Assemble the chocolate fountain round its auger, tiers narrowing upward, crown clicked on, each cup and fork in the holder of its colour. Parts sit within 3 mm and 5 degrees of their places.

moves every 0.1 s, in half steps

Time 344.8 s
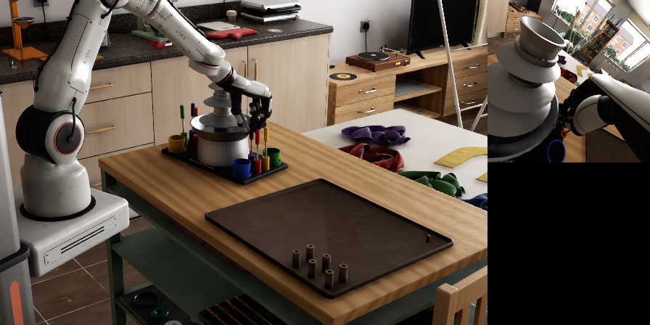C521 R508667751510599510584487553005t522551677i534579678m509578678r486559585l470557577e422550656

Ri500501500
Rt499499500i500501500m500501500
hold
Ri500501500
Ri500501500m500501500
Rt500499500
Ri500501500m500501500
Ri500501500m500501500
hold
Rt500499500i500501500m500501500
hold
Ri500501500m500501500
Rt500499500i500501500
Rm500501500
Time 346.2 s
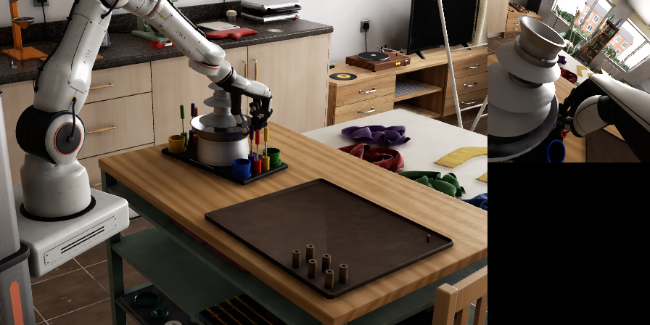C521 R508667751510599510584487553013t521548677i534583678m509581678r486559585l470557577e422550656

Ri500501500
Rt500499500m500501500
Ri500501500
Rm500501500
Rt500499500i500501500
Rm500501500
Rt500499500i500501500
R499482499t500499500m500501500
R499456499t500499500i500501500
R499430499499496499500t500499500m500501500
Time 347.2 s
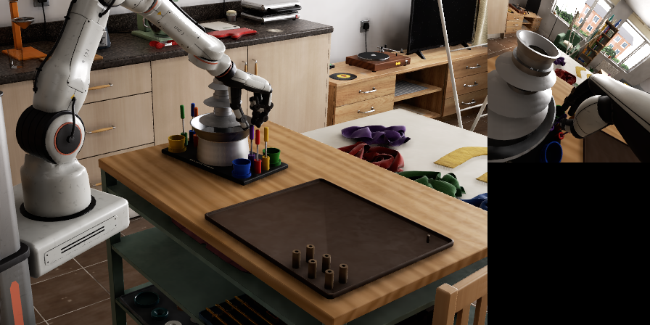C521 R508660751510599510584486553017t521546677i534585678m509583678r486559585l470557577e421549655

R500420497499488499500t500499500i500501500
R500412500499484499500m500501500
R497408500496480499500i500501500
R493408504496478499500m500501500
R485408513496476499500i500501500
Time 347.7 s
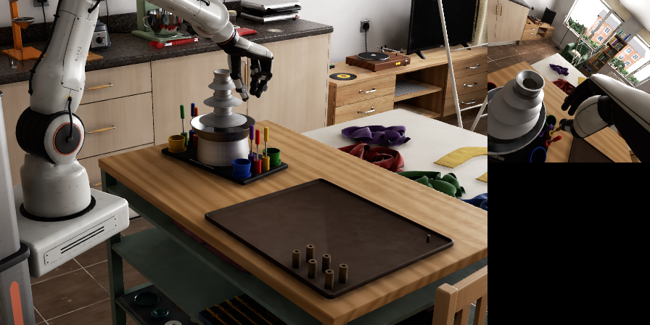C521 R507637752511599508573487567019t521545677i534586678m509585678r486559585l470557577e416544647

R472406523494472497500m500501500
R454416536494470497500i500501500
R442436549494470497500m500501500
R431454561496468496500i500501500
R425470564496468496500m500501500
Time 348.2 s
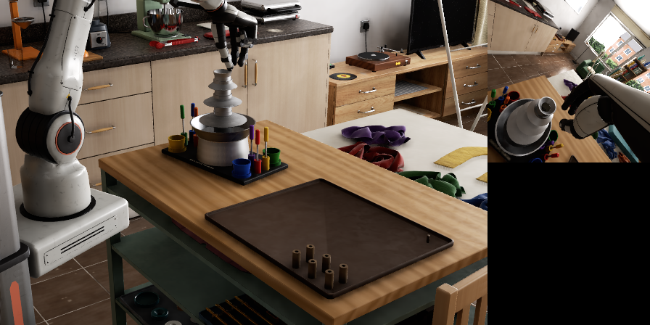C521 R492619765512599506551488585020t521545677i534587678m509586678r486559585l470557577e413543646

R422486564497468497500i500501500
R421496565497468497500i500501500m500501500
R419502567498468496500i500501500
R421508565498468496500m500501500
R422518564498468496500m500501500
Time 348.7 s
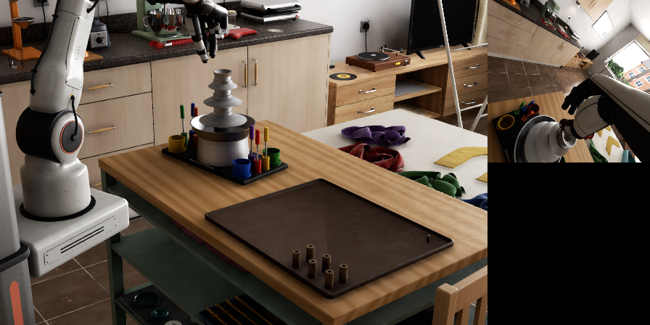C521 R471618784515599506523490597021t521545677i534589678m509587678r486559585l470557577e412546654

R424528565498468496500
R428544561500470494500m500501500
R435558554500470494500m500502500
R449574539501472496500
R460588531501472496500
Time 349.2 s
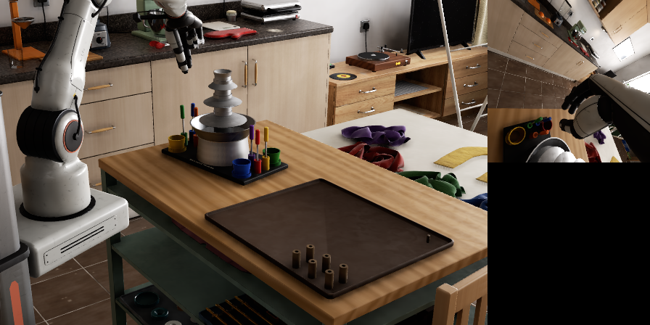C521 R454633799519598509495492600023t521545677i534589678m509589678r486559585l470557577e411551665

R478600517501472496500
R489604506501474496500
R500588497503480497500
R503566494501486499500
R503538494
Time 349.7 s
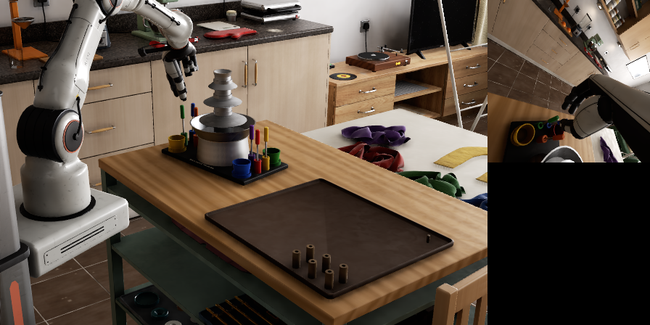C521 R452655802520597513475492597023t521545677i534589678m509590678r486559585l470557577e415557672

R501516496
hold
hold
hold
hold
R501512496t501503500i500496500m500496500r500498509l500498507
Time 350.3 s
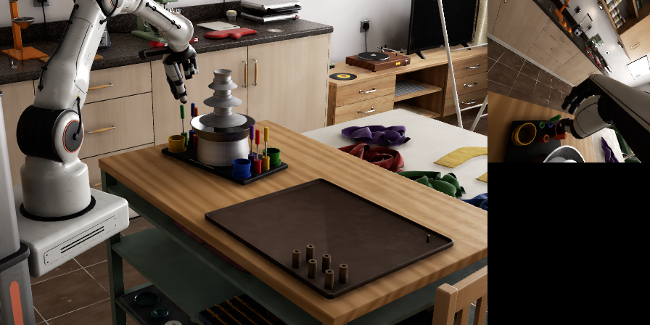C521 R452657801520597513475492597023t521545677i534589678m509590678r486559585l470557577e415558673

R501526493m500495500
R501534493i500499500m501500500r500499507
R501528496t500504499i500499500m500500499r500500499l501500500
R500526497t500501500m500499500r500500501l501500501
R500522497r500500501
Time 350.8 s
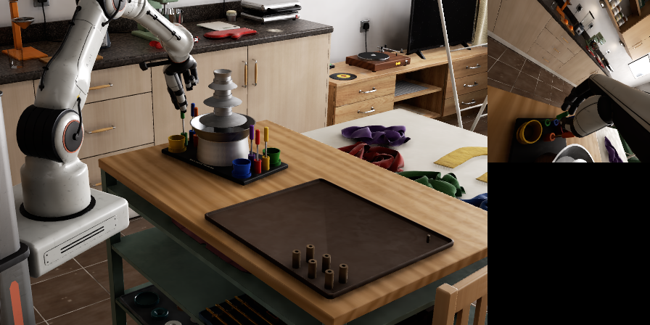C521 R452665801520597513475492597015t521550677i534585678m509586677r486557593l470555584e416560675

R500512497t500499500r500500501
Rt500499500
hold
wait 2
Rt500503500i500497500m500498500
Rt500505500i500495500m500495500
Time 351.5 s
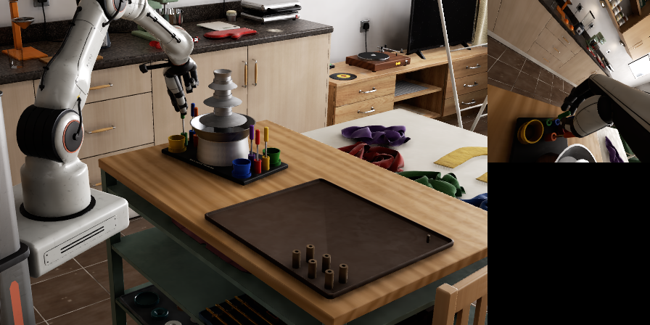C521 R452666801520597513475492597013t521550677i534584678m509584678r486557594l470555585e416560676

Rt500505500i500494500
Rt500505500i500494500m500495500
Rt500505500i500494500m500495500
Rt500501500i499498500m500499500
Rt500504498i499498499m500499499r500500499l500500499
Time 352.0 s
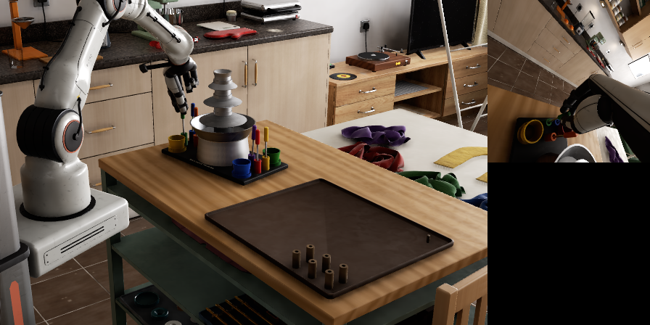C521 R452666801520597513475492597004t521553677i534578679m509579678r486557594l470555585e416560676

Rt501508497i499497498m500498498r500500496l501501497
Rt501511496i499495497m500496497l501501496
Ri499495498r500500496l501501496
Ri498494498r500500496l501501496
Rm499496499r500500496
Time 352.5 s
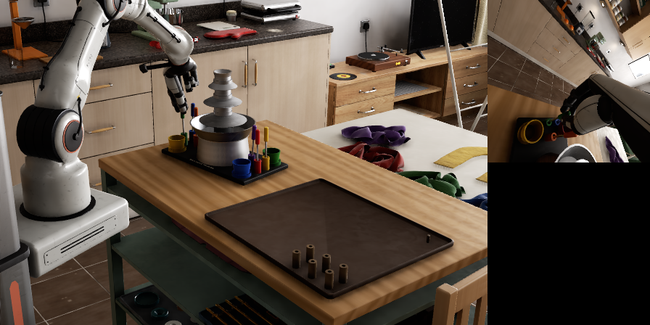C521 R452666801520597513475492597002t521555676i534578678m509579677r486557588l470557579e416560676

Rr500501496l500501497
Rt501508498i499495498r500501496l500501497
R503498494t501506499i499496499m500498499r500501496l500501497
R505498491t501505499r500501496l500501497
R505498491t501504499i499497499m501499500r499502498
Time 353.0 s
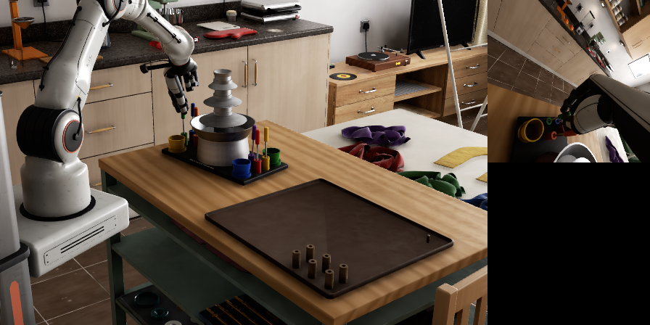C521 R453666800520597513475492597002t521555677i534578678m508579678r486558582l469558574e417560675

R505500491t501503499r499502500l500500501
Rr499501502
Rt501503499m500499499r500500503l501499503
Rr500499503
Rt501503499i500498499l501499502
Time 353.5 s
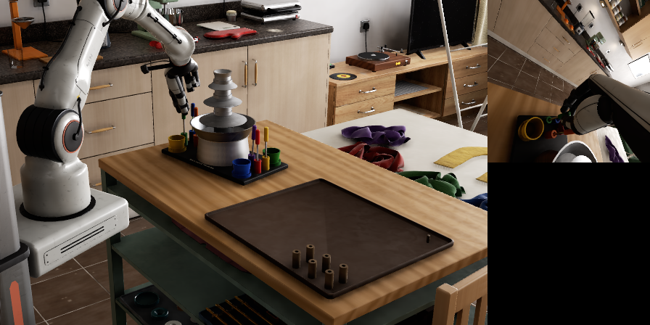C521 R453667799520597513475492597003t521554677i534578678m509579677r486559586l470557577e417560675

Rt501499500i500501500m500501500r500499502
hold
R500498497i500501500
Rt501499500i500501500m500501500
hold
Rt500499500i500501500
Ri500501500m501501500
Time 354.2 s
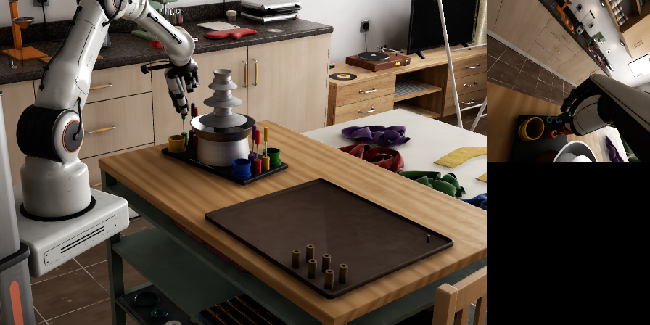C521 R453667799520597513475492597007t522552677i534580678m509580678r486558587l470557578e417560675

Rt499499500
Ri500501500m500501500
Rt499499500m500501500
Rt500499500
Rt500499500m500501500
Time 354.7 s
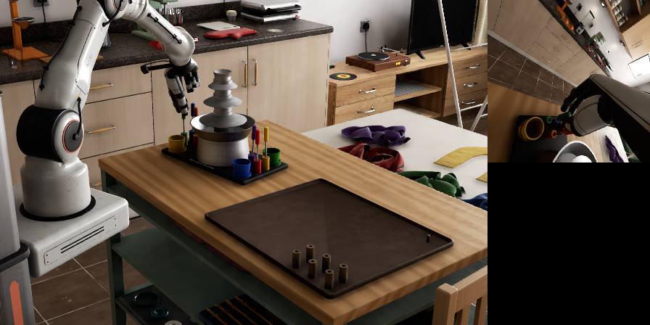C521 R453667799520597513475492597010t521550677i534581678m510582678r486558587l470557578e417560675

Rt500499500
Ri500501500m500501500
hold
Rt500499500m500501500
Ri500501500
Rm500501500
Rt500499500i500501500
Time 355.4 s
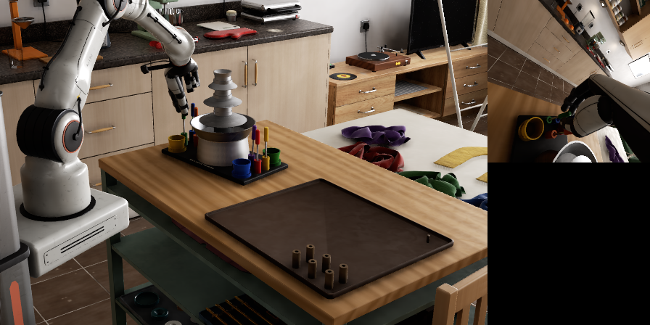C521 R453667799520597513475492597013t521549677i534583678m510583678r486558587l470557578e417560675

Ri500501500m500501500
Rt500499500
Rt500499500i500501500m500501500
Rt500499500
Rt500499500i500501500m500501500
Rt500499500
Rt500499500i500501500m500501500
R500494497t500498500i500503500m499503500r500500503l500499503
R500472497t501493500i500508500m499508500
R500444494t501490500i500512500m499511500r500500503
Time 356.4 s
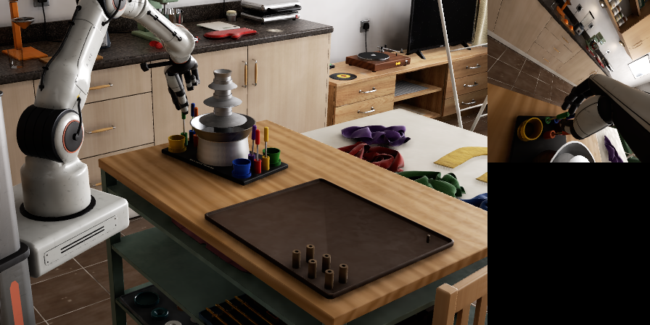C521 R453663799520597513475492597026t521543677i534590678m509590678r486558589l469556581e417559674

R504420479r500500503l501500502
R509414462t500495500r500500503l501500502
R516422440r500500503l501500503
R519440422r500499502
R521452409
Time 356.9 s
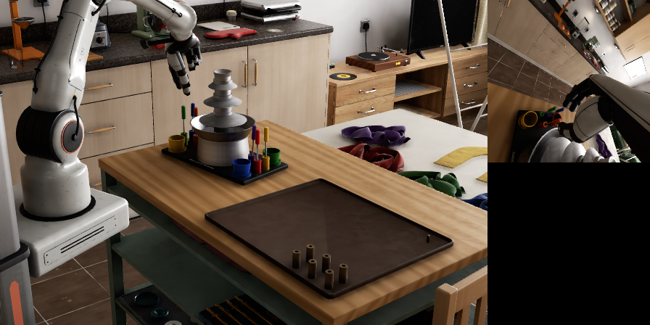C521 R456643785520597514475491597040t521536677i534597678m509597678r486558593l470556584e413549660

R521458406
R521460403
R522464405
R522464405
R522466408
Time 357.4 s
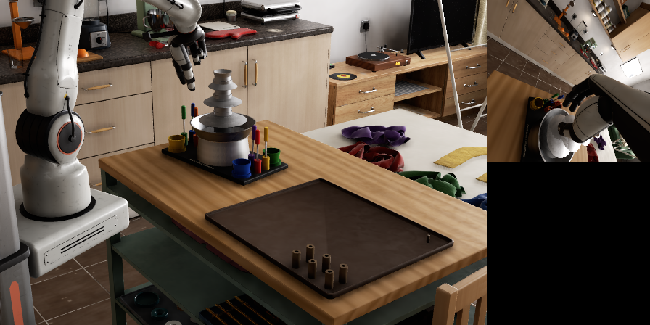C521 R462633760520597515475491596040t521536677i534597678m509597678r486557593l470556584e407541641

R517472425
R513480443
R508490469
R503498489
R500502497
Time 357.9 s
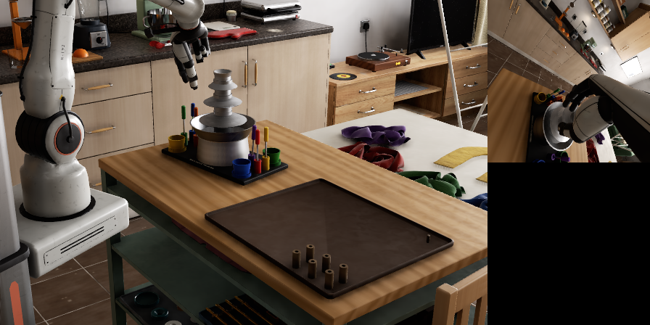C521 R464629751520597513475492597040t521536677i534597678m509597678r486557593l470556584e404538633

hold
R500500497500500500500
hold
R506486497500506500500t500507500i500494500m500495500
R517464500500514503500t500512500i500488500m500489500
R537456499500524506500t500512500i500488500m500489500
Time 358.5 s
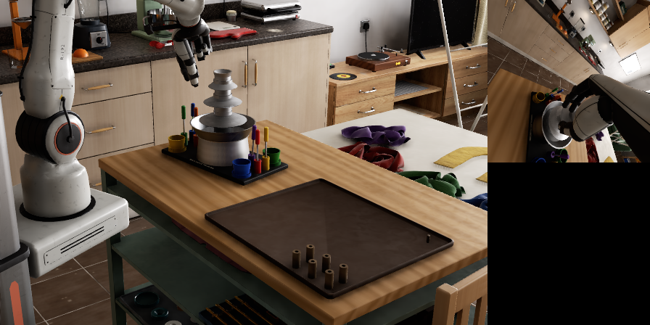C521 R465626751520597512480492598029t521542677i534592678m509592678r486557594l470556584e403538632

R562466499499532507500t500502499i499499499m500499499
R575486500499536507500t500503499i499499499m500500499r500500498l500500498
R579500501500538506500t500499500m500501500r500500501l500500501
R575510500502536504500t500502500i500497501m500498501r500500499l500500499
R574514498502536504500r500500498l500500499
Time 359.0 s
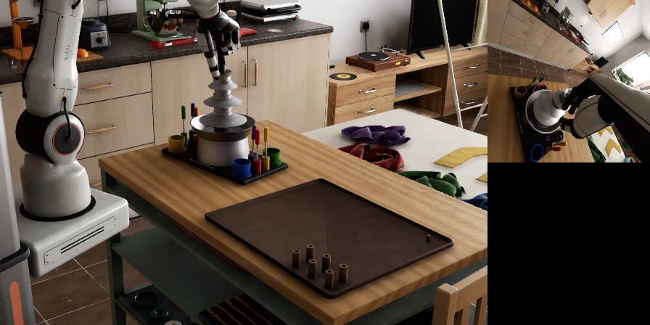C521 R484623751515599506514492599019t522547676i533586678m509588677r486557593l470556584e409540637

R568518499502536504500i500498500r500501496l501500497
R565526499502538504500t500502500m500499500
R559534499502536504500t500501500i500498500m500498500r500500503l501500502
R557544499503536503500i500499500m500499500r500499503l500500503
R547554498504538501500t500501500i500499500m500499500r500500501l500500501
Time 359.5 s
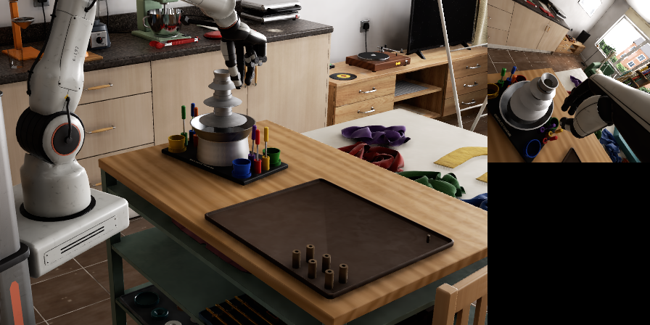C521 R501632750510599503547493588015t522549676i533584678m509586678r486557593l470556584e416543644

R538562498506538503500t499500500r500500501l500500501
R528568497504536504500t500501500i500499500m500499500r500500499l500500499
R521574498503534503500i501500500m500498500r500500502l500500501
R513572498504532501500t500502500i500499500m500499500r499500500l501500500
R504560498504526498500t500499500i500501500m500499500r500500501l500500501
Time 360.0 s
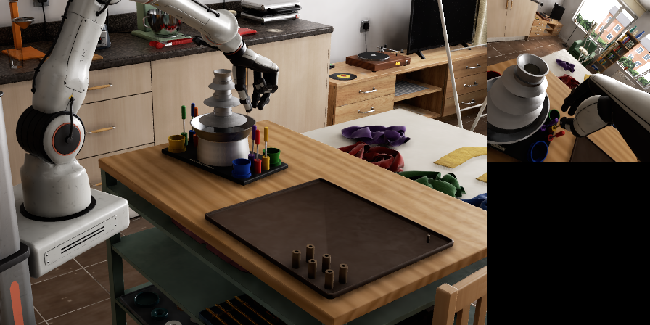C521 R509650751506600504573493568012t522550676i534583678m508584678r486557593l470556584e421547651

R500546497503518500500t500499500
R499522499
hold
Rl501500500
hold
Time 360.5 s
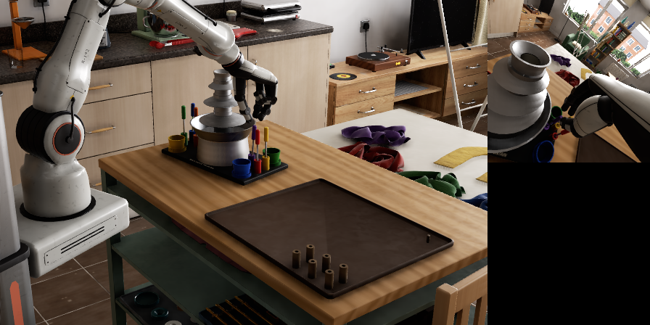C521 R509656750506600505579492561013t521549676i533584678m508584678r486557594l469556584e422548653

R499502499
R497508500499502499500
R497514500
R497522500
R500524497
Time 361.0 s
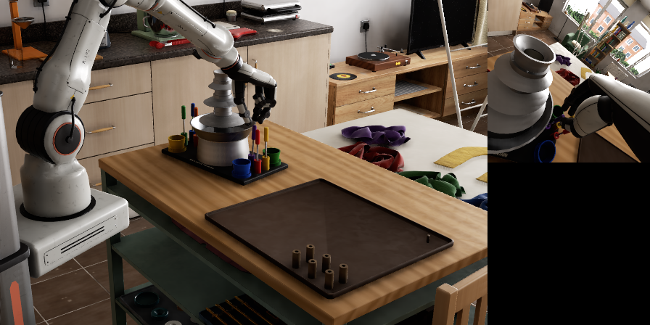C521 R509659751507600504579492561013t521549676i533584678m508584678r486557594l470556584e423549654

R500520497
R500514497
R499512499
R497510497
R494504494500502500500
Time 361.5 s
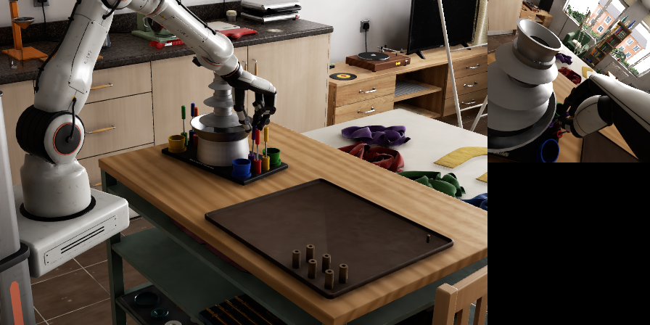C521 R509665751507600504579492561013t521549676i533584678m508584678r486557594l470556584e424550656

R493500493500506500500
R490500496500512500500
R490500499500516500500
R492496503500516500500
R493496502499514499500
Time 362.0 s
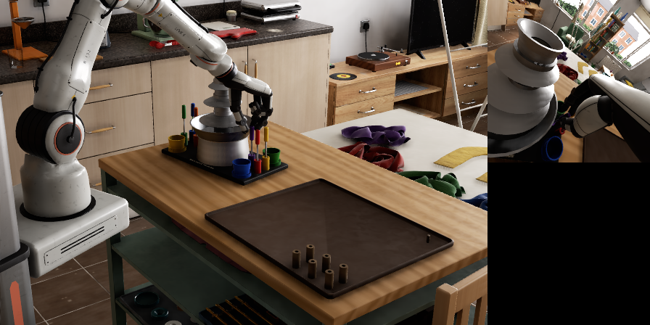C521 R507665750507600504585492552013t521549676i533584678m508584678r486557594l470556584e422550657

R494498500499512499500
R493498499500508500500
R494498500500506500500
R496498499500504500500
hold
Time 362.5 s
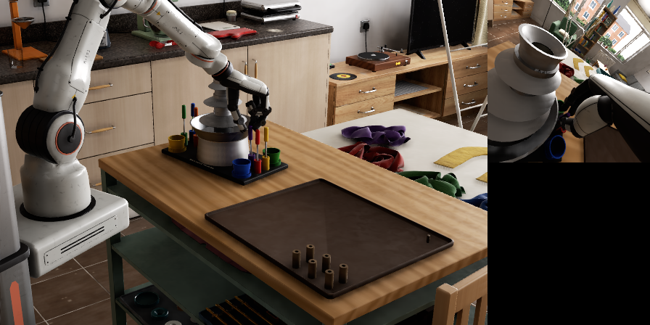C521 R506665751507600503589492545013t521549676i533584678m508584678r486557594l470556584e421550658

hold
R500500497
R503500497
R503498497
R503496497
R503496500
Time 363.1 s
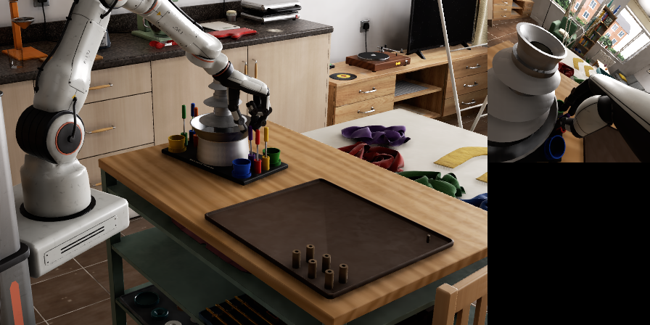C521 R506665751507600503589492545013t521549676i533584678m508584678r486557594l470556584e421550658

R503496500
R503492500
R503484500
R501474499
R501466499
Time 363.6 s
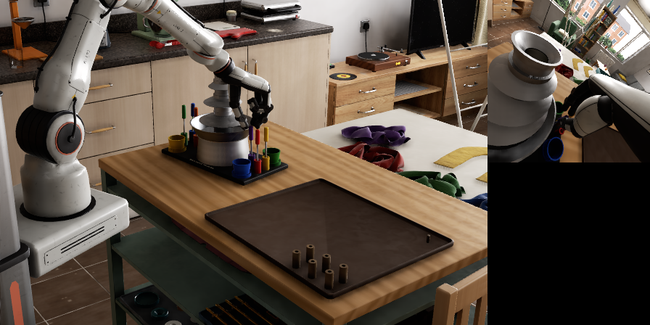C521 R507662751507600503589492545013t521549676i533584678m508584678r486557594l470556584e421550657

R499460499
R499464499
R499480499
hold
hold
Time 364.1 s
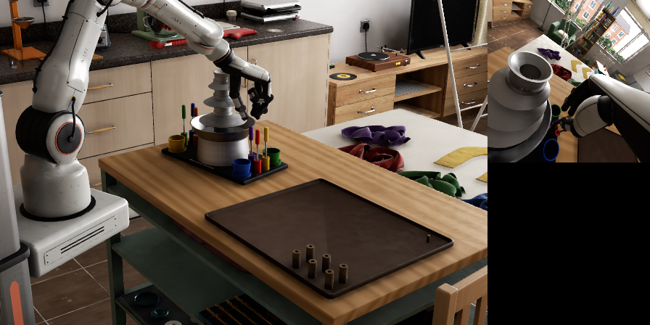C521 R507655751507600503589492545013t521549676i533584678m508584678r486557594l470556584e419548655

hold
R499480499496498496500t500499500i500501500m500501500
R497468497490496493500
R494482494483492489500
R494514492479490488500
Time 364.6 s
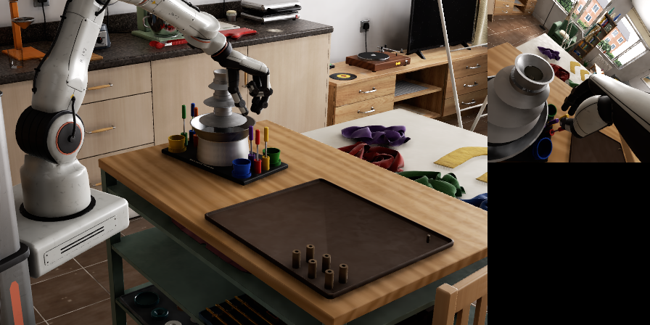C521 R507652750513599494587491549015t521548676i533585678m508585678r486557594l470556584e418548655

R496528496480490489500
R496524499484494490500
R497512497491496495500
hold
hold
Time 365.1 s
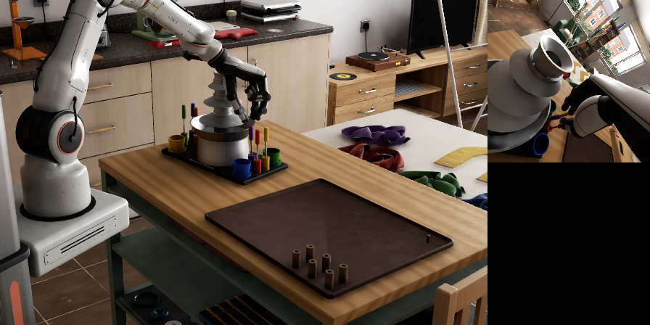C521 R507656750519597485584492554015t521548676i533585678m508585678r486557594l470556584e419550659

hold
R499514499
R497528500
R497534500
R499530499
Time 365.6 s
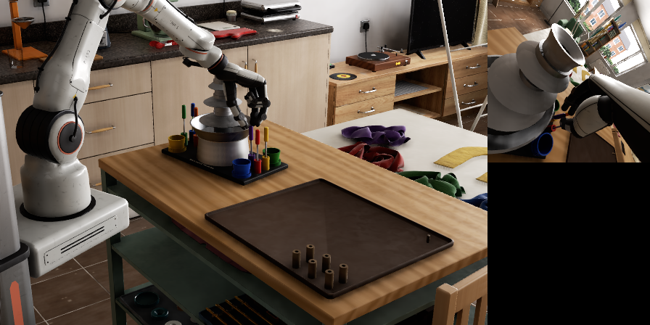C521 R506662750519597485584492554015t521548676i533585678m508585678r486557594l470556584e420551661

R498526496
R498522496
R499512499
hold
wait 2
Rt500504500i500495500m500495500
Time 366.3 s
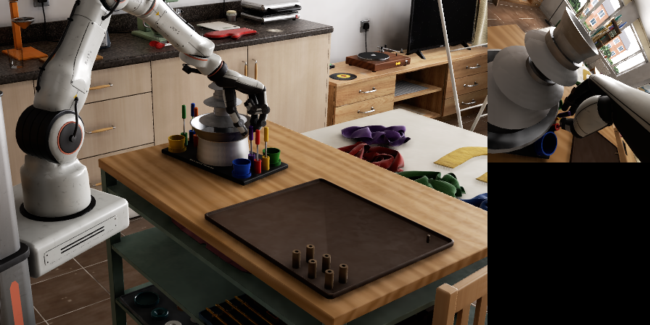C521 R506666750519597485584492554015t521548676i533585678m508585678r486557594l470556584e421552662

R500498497
Rt500504500i500495500m500495500
Rt500504500m500495500
Ri500500499m500495500
Rt500504500i500501500m500498500
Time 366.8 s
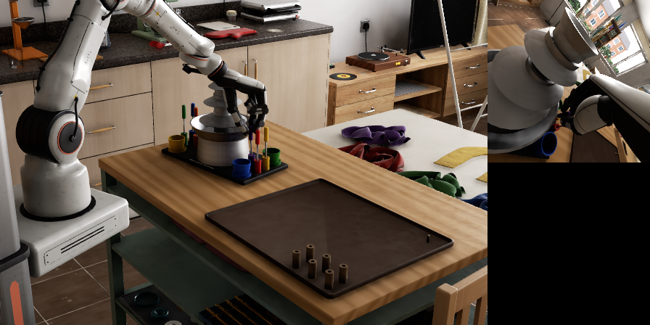C521 R506666750519597486584492554004t522553677i534580678m509578678r486557594l470556584e421552662

Rt500502499i500497499m500499499
Rt500505498i499494499m500498498r499500497l500500497
Rr500500496l501500496
Rt500506498m500497499r500500496
Rr500500496l501501496
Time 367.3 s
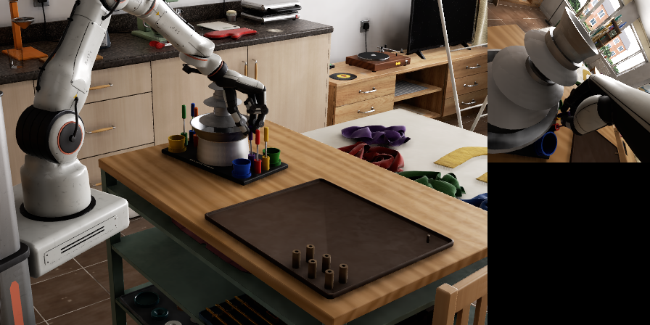C521 R506666750519597486584492554003t521554676i534579678m509577678r486557590l470556581e421552662

Rr500500496
Rr500500496l500501497
Rr500501496l500501497
hold
R500498500t501504499i499497499m500499499r499501497l500501497
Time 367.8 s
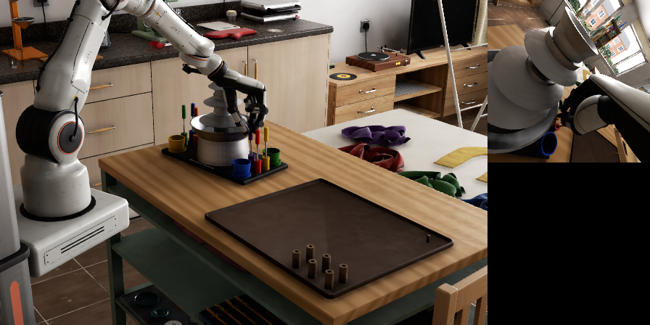C521 R506666750519597486584492554002t521554676i534579678m509577678r486557584l470558576e421552662

R503498503t500503499r499502498
R503498506t500502499r499502500l501500500
R504500507r500501502l501499502
R504500507
R503500506m501500500r500500502l500499502
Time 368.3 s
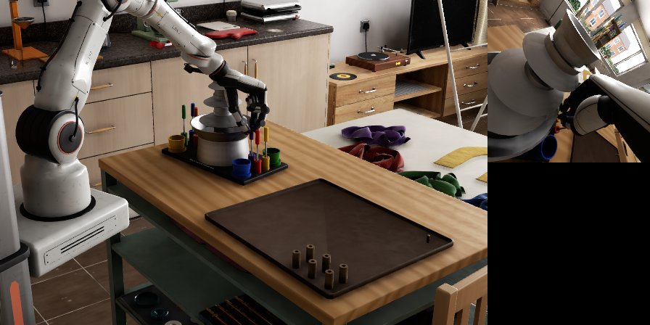C521 R507666752519597485584492554003t521553676i534579678m509577677r486559584l470557576e421554664

R503500503t501503500i500498500
Rr500500502l501500502
Rt501502500
Rm499500500
Rr500499501l500500501
R499500499
R500500500
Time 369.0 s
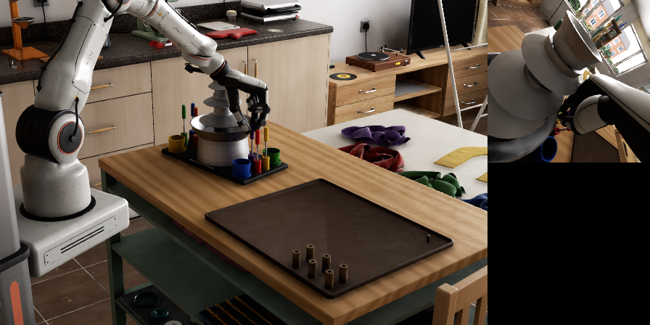C521 R508667752519597486584492554003t522554677i534579679m509577678r486558587l469557579e422554664

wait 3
Rt501499500i500501500m500501500r500500501
Ri500501500
Ri500499500
Rt501499500i500499500m500501500
hold
Ri500499500
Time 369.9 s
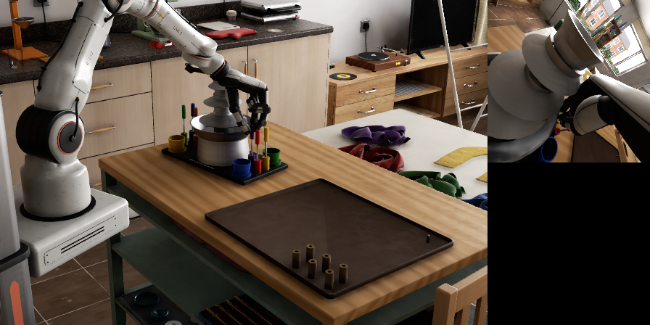C521 R508667753519597485584492554006t523552677i534579679m509579678r486558588l469557579e422554664

Rt500499500m500501500l501499501
Rt499499500
Ri500501500
Rt499499500m500501500
Rt499498500
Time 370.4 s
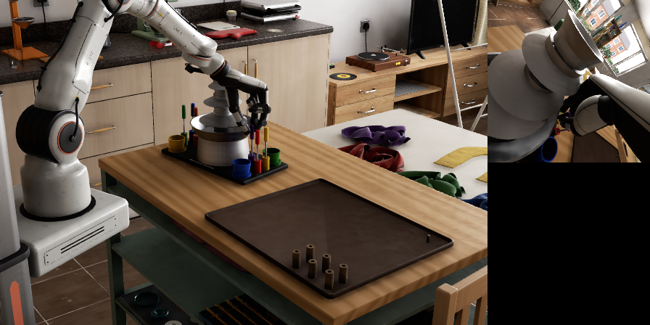C521 R508667753519597485584492554008t522550677i534580679m509580678r486558589l470556580e422554664

Ri500501500m500501500
Ri500501500m500501500
Rt500498500
Ri500501500m500501500
Rt500498500i500501500
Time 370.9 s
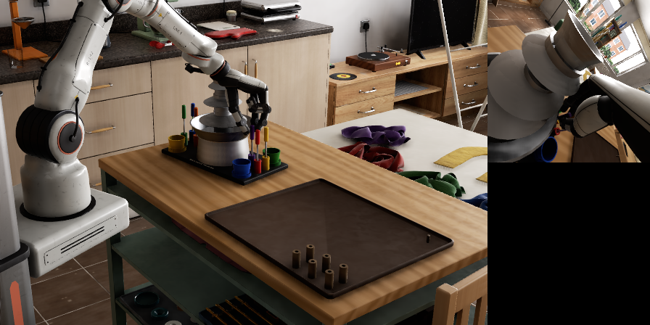C521 R508667753519597485584492554012t521547677i534581679m509581678r486558589l470556580e422554664

Rt500498500m500501500
Rt500498500i500501500
Rt500498500i500501500m500501500
hold
Ri500501500m500501500
hold
Ri500501500m500501500
hold
Ri500501500m500501500
R499494499t500501500i499504499m500504500r500499504l500499503
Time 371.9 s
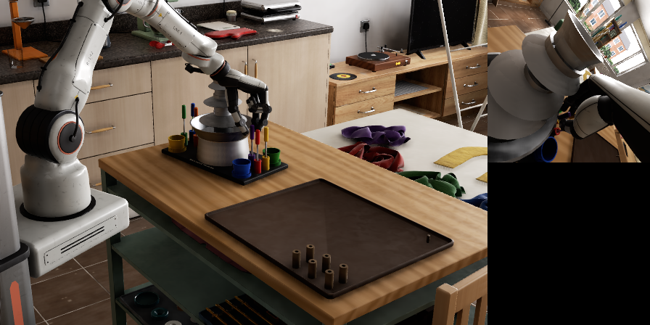C521 R508667753519597485584492554017t521545677i534583679m509584678r486558589l470556580e422554664

R499468499t500495500i499509499m500509500
R503440494t500491500i500513499m500513500
R519422480i500510500r500500502l500500502
R536424462
R543442458
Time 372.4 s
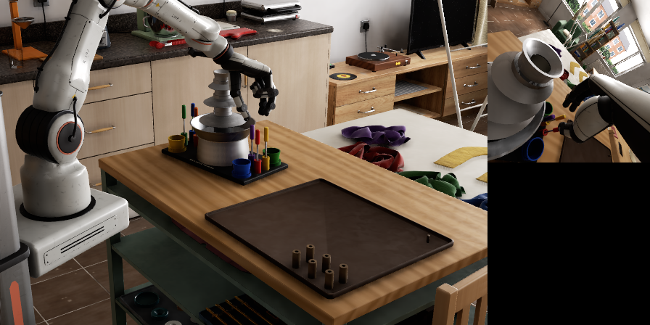C521 R510654750519597486584491554039t521537677i534596678m509597678r486557593l469555584e420550658

R536466462
R521484478
hold
R499498499
hold
